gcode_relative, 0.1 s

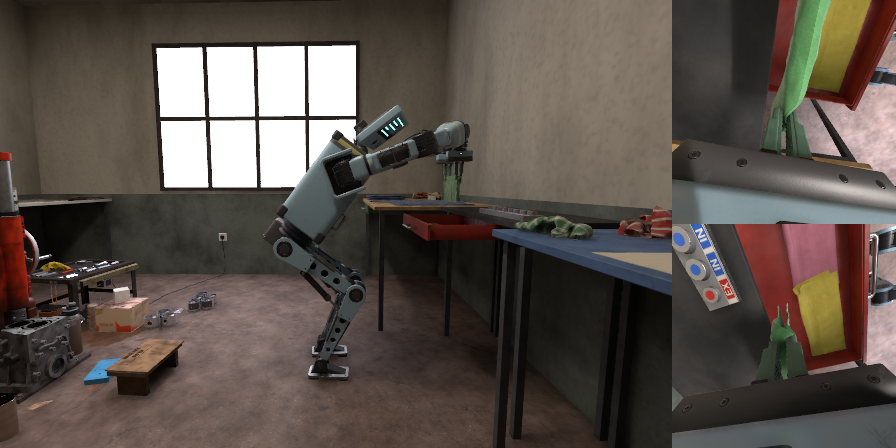R 620 -55 965, 0 0 -100, -100 6 0, 8. L 632 153 967, 0 -1 -100, -100 6 0, 7. Base. Camera 72 -1652 921, -2 99 -11, 100 2 0

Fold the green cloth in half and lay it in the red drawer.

T1 G91 G1 X0.0 Y0.0 Z0.0 A0.0 B0.0 C0.0 S5.8
T2 G91 G1 X0.0 Y0.0 Z0.0 A0.0 B0.0 C0.0 S5.8
